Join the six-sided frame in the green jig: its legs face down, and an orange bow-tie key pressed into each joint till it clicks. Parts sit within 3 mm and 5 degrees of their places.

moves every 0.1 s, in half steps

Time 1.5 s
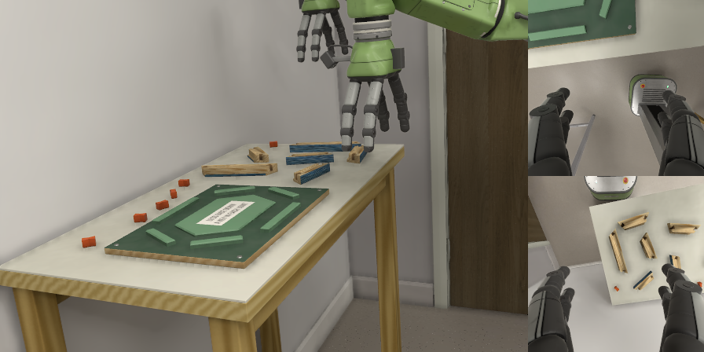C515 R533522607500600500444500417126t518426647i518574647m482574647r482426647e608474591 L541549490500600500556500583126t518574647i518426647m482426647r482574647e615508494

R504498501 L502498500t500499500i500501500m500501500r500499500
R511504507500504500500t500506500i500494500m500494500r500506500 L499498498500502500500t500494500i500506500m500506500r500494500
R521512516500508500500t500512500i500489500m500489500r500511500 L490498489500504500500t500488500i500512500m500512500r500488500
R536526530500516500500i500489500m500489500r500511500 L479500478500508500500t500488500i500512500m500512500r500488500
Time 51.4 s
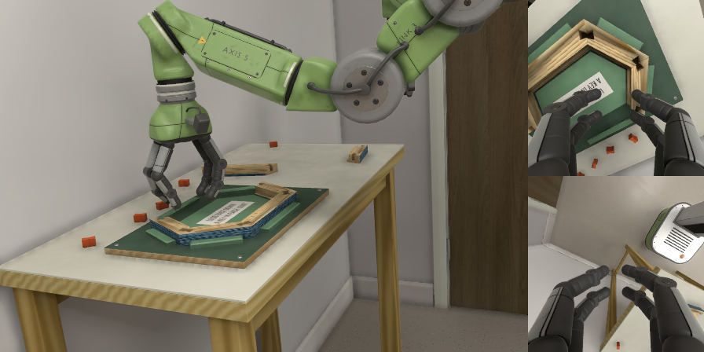C515 R583552634500600500504500400017t518483647i518516647m482516646r482483647e596504559 L465564481499600499412499452042t518529646i518471646m482471646r482529646e535524458

L575500587500522498500
L575500587502522499500
L575500587502522499500
L575500587502522499500
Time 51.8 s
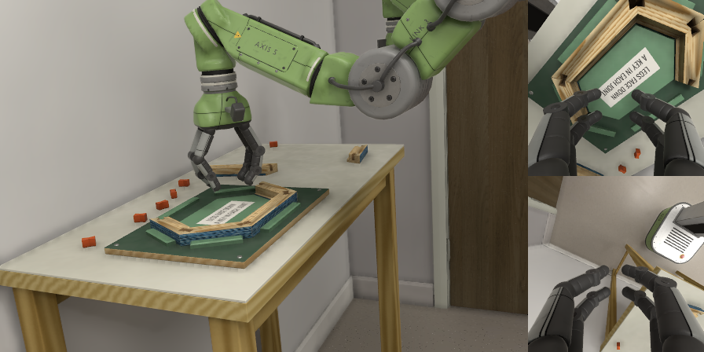C515 R583552634500600500504500400017t518483647i518516647m482516646r482483647e596504559 L481564500499600500406499466042t518529646i518471646m482471646r482529646e542524460

L575502587500522498500
L575500587500522498500
L576500590502522499500
L576500590502522499500
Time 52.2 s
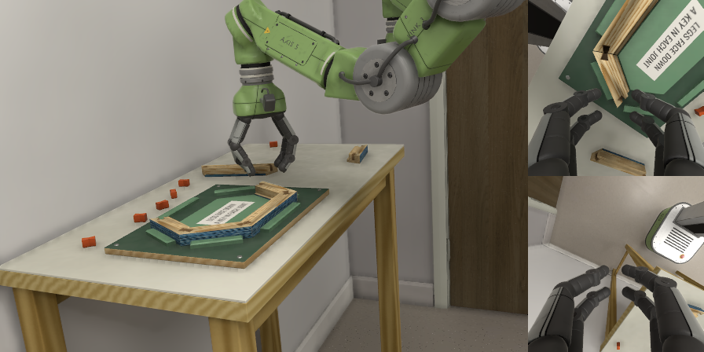C515 R583552634500600500504500400017t518483647i518516647m482516646r482483647e596504559 L496564519500600499402499482042t518529646i518471646m482471646r482529646e545523463

L575500587502522499500
L575498587502522499500
L575500587502522500500
L574500589502522500500
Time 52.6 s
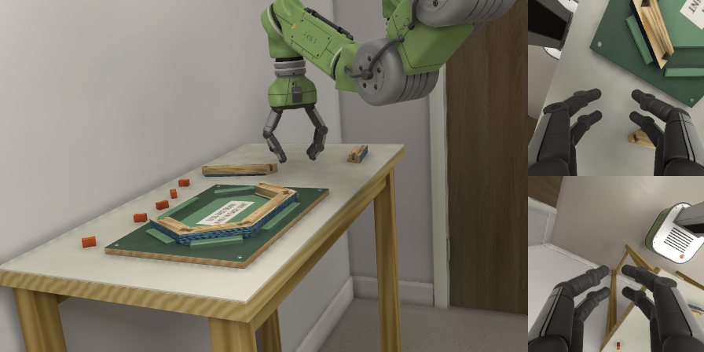C515 R583552634500600500504500400017t518483647i518516647m482516646r482483647e596504559 L512564537499600499400499498042t518529646i518471646m482471646r482529646e546521471

L574498589500522498500
L575498587500522498500
L575498587502522499500
L575500587502522499500
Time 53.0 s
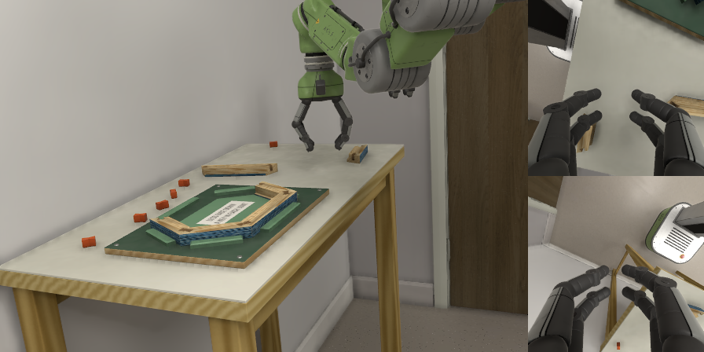C515 R583552634500600500504500400017t518483647i518516647m482516646r482483647e596504559 L527564556499600499401500514042t518529646i518471646m482471646r482529646e547518484

L573504587502522499500
L571508584502520499500
L562510572502518499500
L550510556502514500500
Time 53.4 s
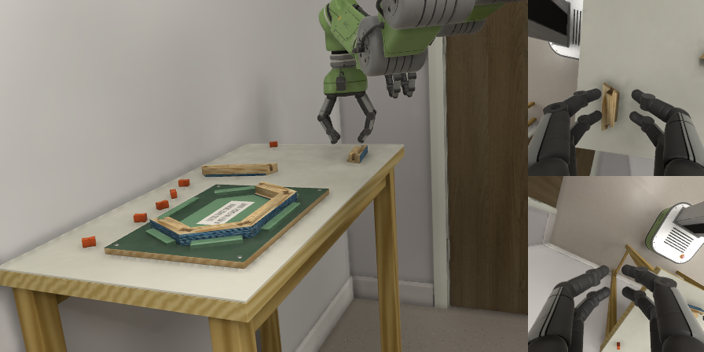C515 R583552634500600500504500400017t518483647i518516647m482516646r482483647e596504559 L542566574500600499404500528042t518529646i518471646m482471646r482529646e550514498

L530508535502508500500
L514502516
L503500503502502499500
hold
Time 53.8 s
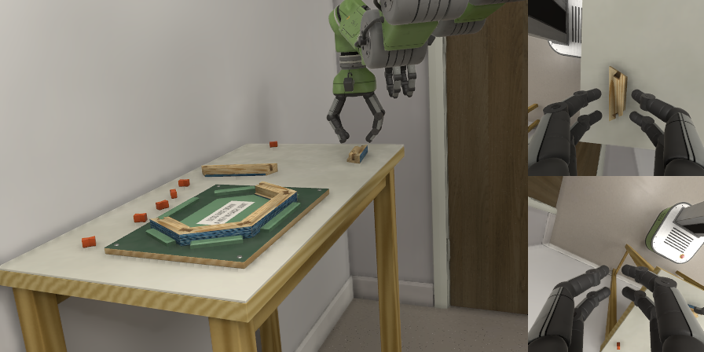C515 R583552634500600500504500400017t518483647i518516647m482516646r482483647e596504559 L546567579500600499405500532042t518529646i518471646m482471646r482529646e552512503

hold
hold
hold
hold
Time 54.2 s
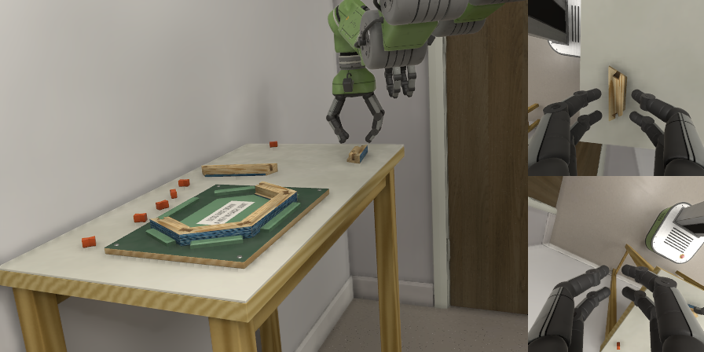C515 R583552634500600500504500400017t518483647i518516647m482516646r482483647e596504559 L546567579500600500405500532042t518529646i518471646m482471646r482529646e552512503

hold
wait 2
L499504498
L499510498
L499518496
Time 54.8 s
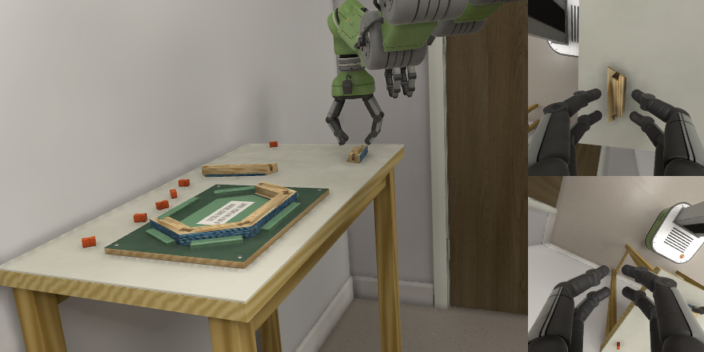C515 R583552634500600500504500400017t518483647i518516647m482516646r482483647e596504559 L546568579500600500405500532042t518529646i518471646m482471646r482529646e552512503

L501522496t500497500i500502500m500502500r500498500
L501522496t500495500i500504500m500505500r500492500
L500518498502500500500r500490500
L501514496t500495500i500504500m500505500r500496500
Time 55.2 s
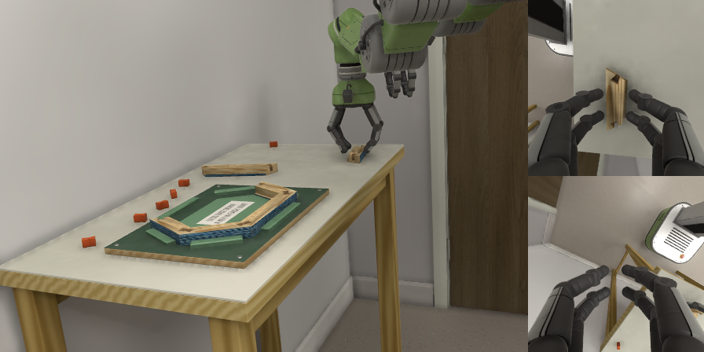C515 R583552634500600500504500400017t518483647i518516647m482516646r482483647e596504559 L545573579500600500405500532035t518525646i518474646m482475646r482524646e552514502

L503508497t500495500i500504500m500505500r500496500
Li500504500m500505500
L500500498t500497500i500504500
Lt500496498i500506498m500506498r500494498
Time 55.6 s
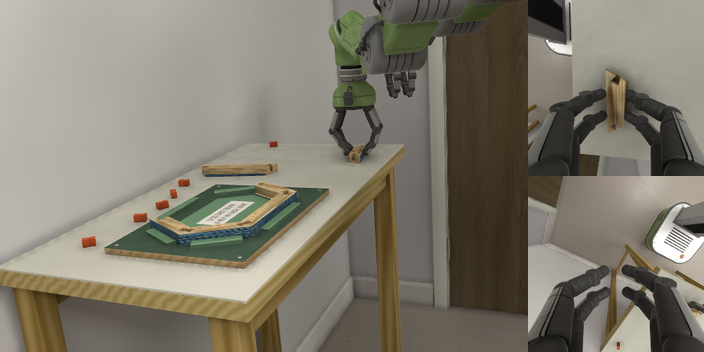C515 R583552634500600500504500400017t518483647i518516647m482516646r482483647e596504559 L546574579500600500405500532026t518520646i518478646m482479647r482521646e552514502

Lt500491497i500513496m500514495r500486495
L501496496t500489496i500516494m500517494r500483494
L501484496i500514496m500515495
L500468498t500491497m500514495r500486495
L499456496500496500500t500492497i500512496m500513495
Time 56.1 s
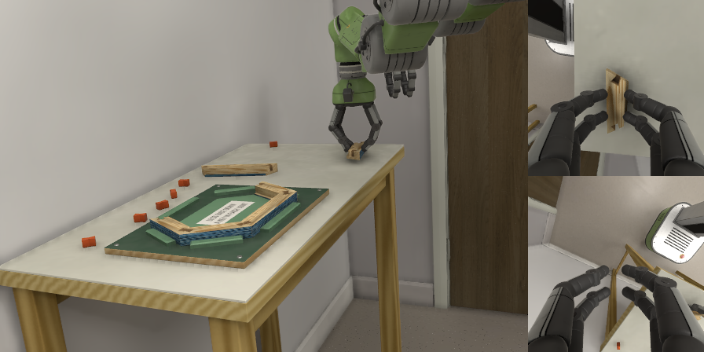C515 R583552634500600500504500400017t518483647i518516647m482516646r482483647e596504559 L546571579500600500405500532022t518518646i518480646m482481646r482519646e552513502

L494454490500490500500t500493498i500511496m500512496r500488496
L481464479500478500500i500510497m500511497
L469476469500466500500t500494498r500489497
L459488458498460500500i500509497m500510497r500490497
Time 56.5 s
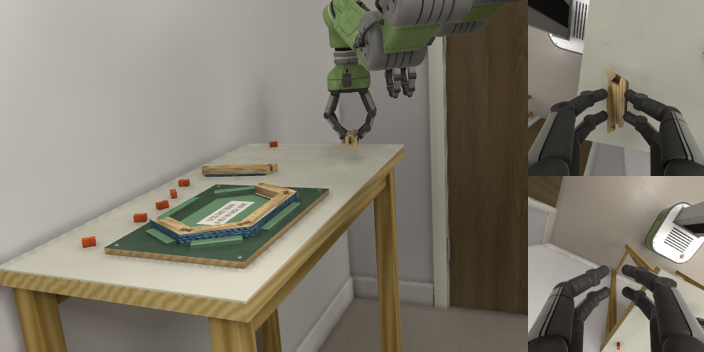C515 R583553634500600500504500400017t518483647i518516647m482516646r482483647e596504559 L542564576500600501402500518023t518519646i518480646m482481646r482519646e550512499

L452494453498460500500i500508497m500509497r500491497
L450498452500460500500t500495498
L450500452500460500500i500507497m500508497r500492497
L450500452500460502500i500507498
